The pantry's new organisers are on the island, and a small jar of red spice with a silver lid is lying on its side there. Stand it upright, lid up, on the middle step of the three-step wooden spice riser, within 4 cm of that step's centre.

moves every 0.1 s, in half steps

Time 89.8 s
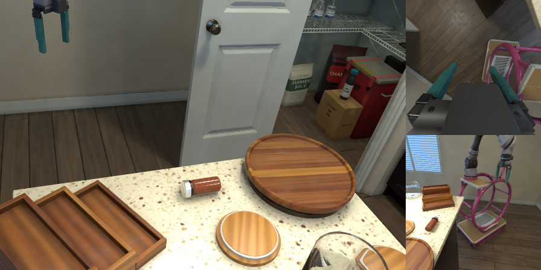C537 R413625504500600500458500409080e357521435

R497498499
R505498493
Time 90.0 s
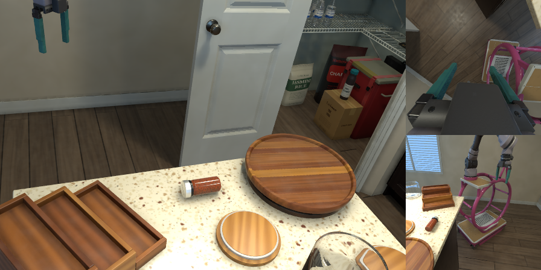C537 R413625504500600500458500409080e357521435

R518500483
R540502469500496496500
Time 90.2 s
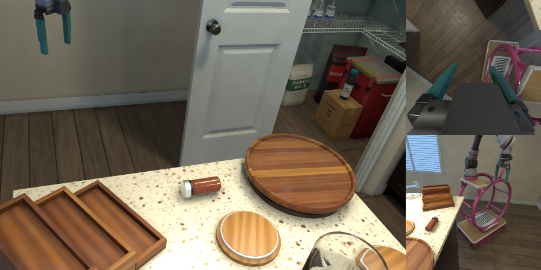C537 R415625502500600500458500409080e358521434

R559504454501492493500
R573504442499488489500
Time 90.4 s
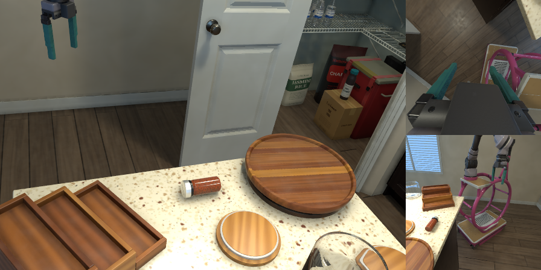C537 R422626496503600500461501408080e360521433

R584504432499484485500
R587504430499482482500
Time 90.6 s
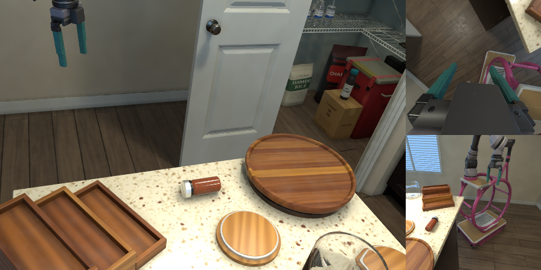C537 R431627489509600500467503405080e362521430

R591504428499482480500
R589504429499480480500
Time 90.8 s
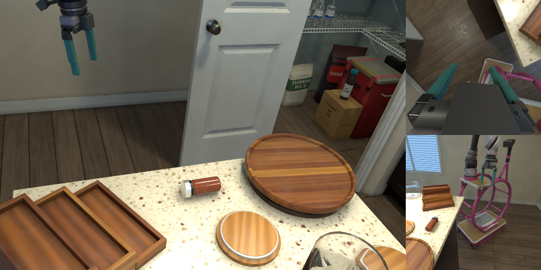C537 R441627482515599500474504404080e364520428

R589506429499480482500
R590506427499480482500
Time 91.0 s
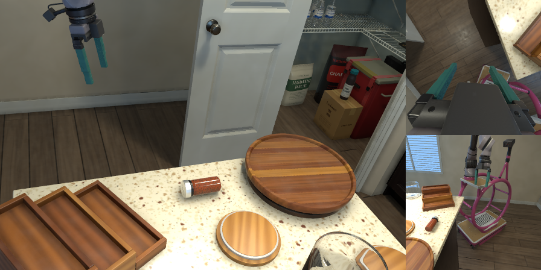C537 R450628475521598502481506402080e366520425

R588506428499482480500
R586508429500482479500
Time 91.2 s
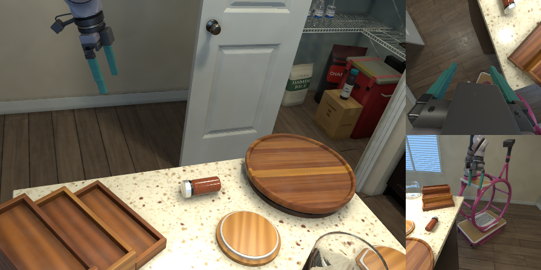C537 R460629467528596503488506401080e369521422

R587510430499480480500
R587512430499480480500
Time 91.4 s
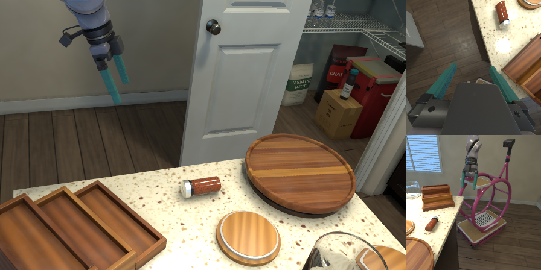C537 R469631460534594505496506400080e372522418

R588514432499480480500
R587516430499482482500
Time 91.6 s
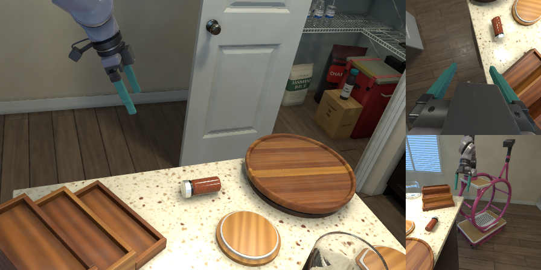C537 R478632453539592507504506400080e377523415

R588520432499482482500
R588524435500480479500
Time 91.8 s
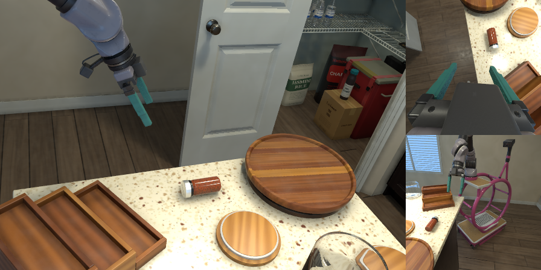C537 R488635446544589510511505401080e382525411

R587528437500480479500
R583536439499480480500
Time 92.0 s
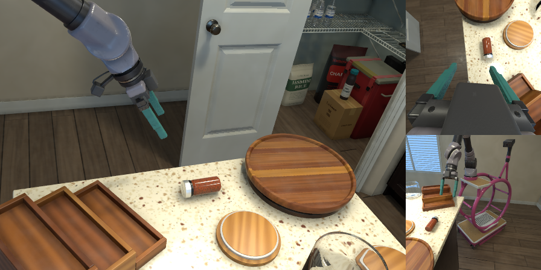C537 R497638440549586513518504402080e388528406

R583544444499482480500
R580552450501482481500
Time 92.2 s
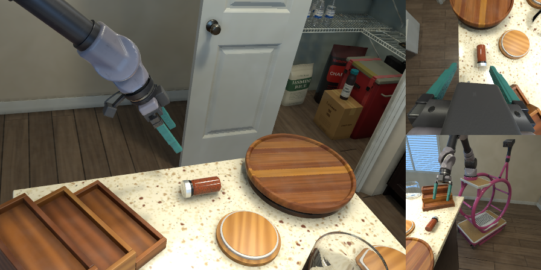C537 R506643434554583516525502403080e394533401

R577562457501482481500
R566570467500486487500
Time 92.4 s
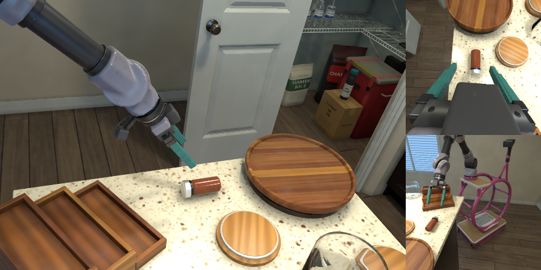C537 R514650430558579519531501405080e401540394

R552574483500490491500
R536564494
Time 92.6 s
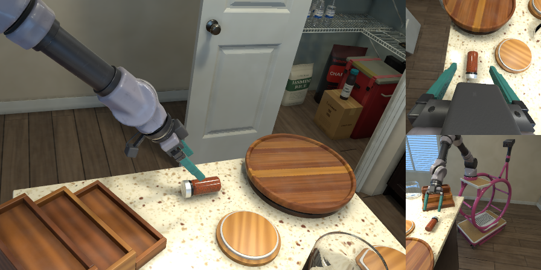C537 R519658428559578521534500406080e407547391

R521548498
R509526504
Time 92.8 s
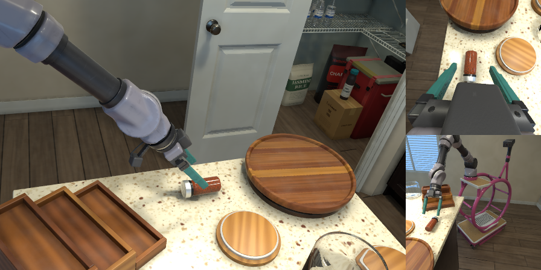C537 R521663428559578521534500406080e411552391

R503512501
R498502501
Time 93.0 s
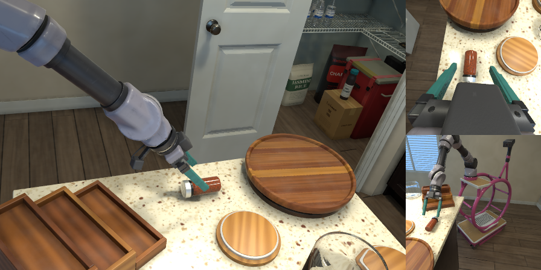C537 R521664428559578521534500406080e412553391

hold
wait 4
R496494500
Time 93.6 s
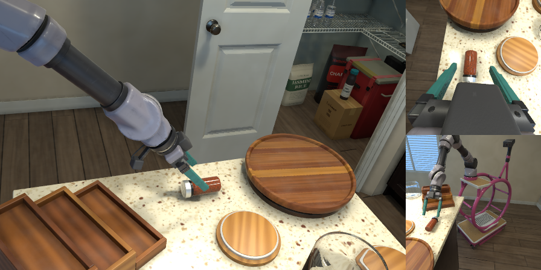C537 R521664428559578521534500406080e412553391

hold
R496496502
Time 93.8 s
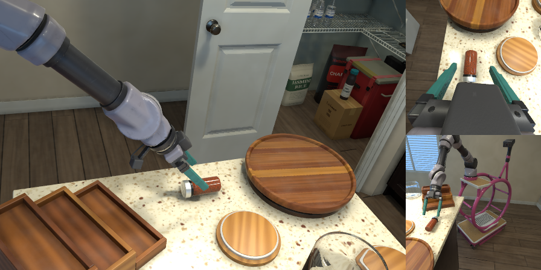C537 R521663428559578521534500406080e411552391

hold
hold
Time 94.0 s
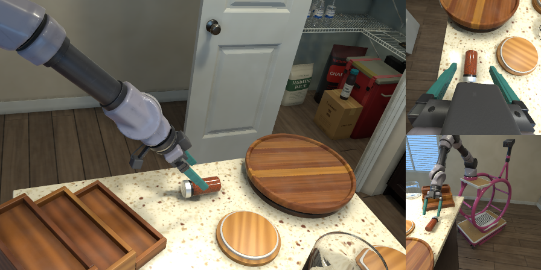C537 R521664428559578521534500406080e411553392

R500512504
R506530511
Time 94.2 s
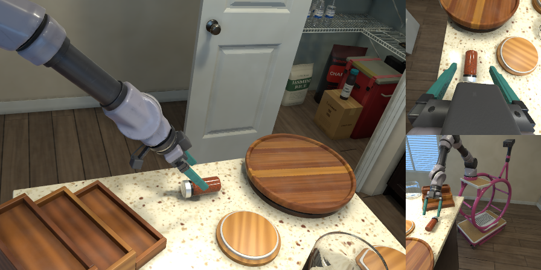C537 R521664429559578521534500406080e412553392

R510550515500498500500
R513558516
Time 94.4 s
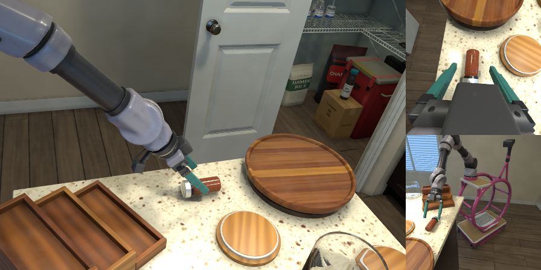C537 R522669430559578521534500406080e414557393

R511554512
R509538509499500498460
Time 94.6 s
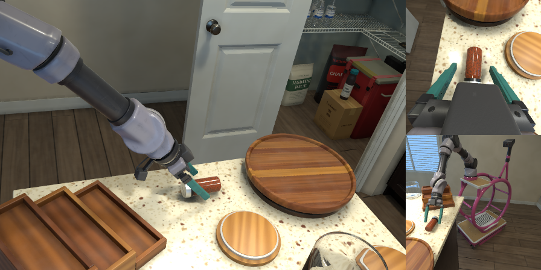C537 R524676432559578522535500406080e417562394

R505520502499500498460
R503508501499500498460
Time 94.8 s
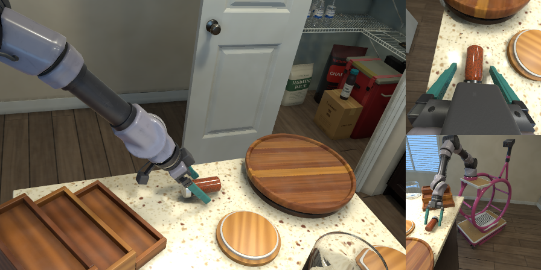C537 R525679432559578521534500406074e418564396

R500500500502500499460
R498498501500500500460
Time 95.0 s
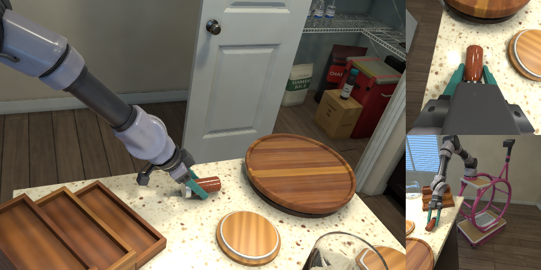C537 R525679432559578522534500406043e418565395

R497498499500500500490
R496498502500500500490
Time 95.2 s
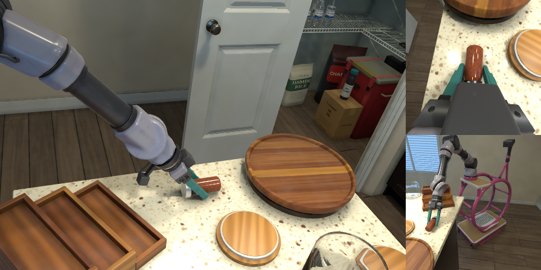C537 R525679432559578521534500406043e418565396

R498498501500500500490
hold
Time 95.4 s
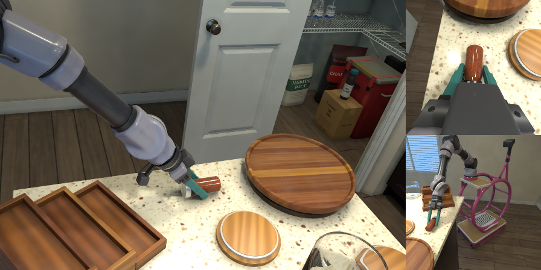C537 R525679432559578521534500406043e418565396

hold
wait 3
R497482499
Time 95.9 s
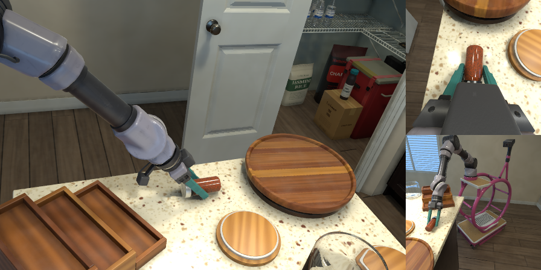C537 R525679432559578521534500406043e418565396

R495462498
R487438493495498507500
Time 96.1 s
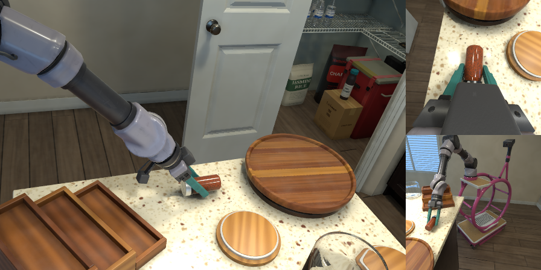C537 R525676432559578521534500406043e417563395

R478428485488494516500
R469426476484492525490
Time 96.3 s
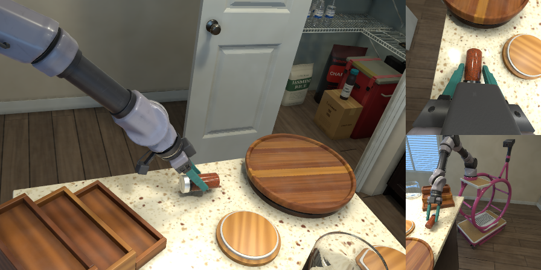C537 R523669430555581519536498407044e415558394

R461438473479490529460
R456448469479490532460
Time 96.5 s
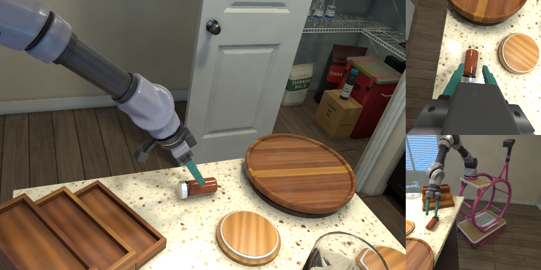C537 R519663427546588515540495408035e412554392

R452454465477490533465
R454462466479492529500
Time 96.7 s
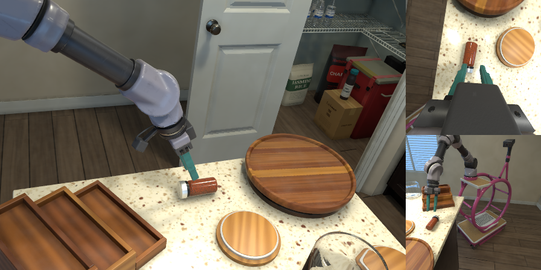C537 R515658424535593510543493410016e411552392

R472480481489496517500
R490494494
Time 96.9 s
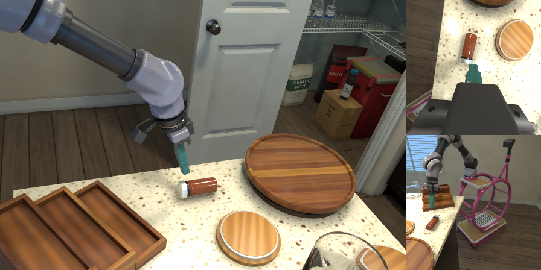C537 R511655421529596506546492411000e410551393

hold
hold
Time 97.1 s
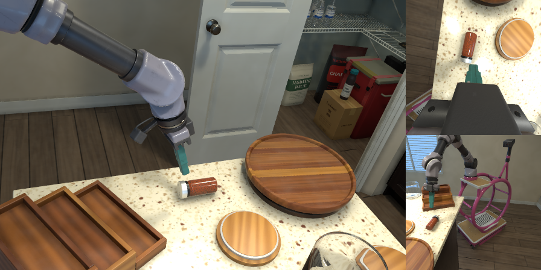C537 R511656421528596506546492411000e410551393

R498498501500500500522
R503500505503502496500
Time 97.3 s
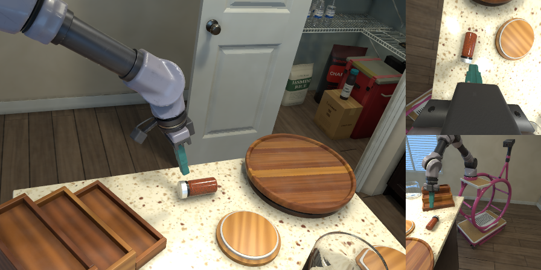C537 R511656421528596506546492411000e410551393

R507502512506504490540
R511508517510506485540
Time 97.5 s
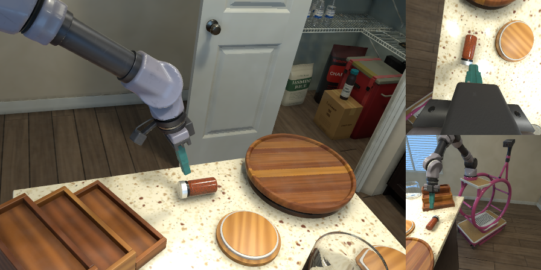C537 R512657423532594508544492410004e410551393

R512512518514508479540
R516516517518510474540
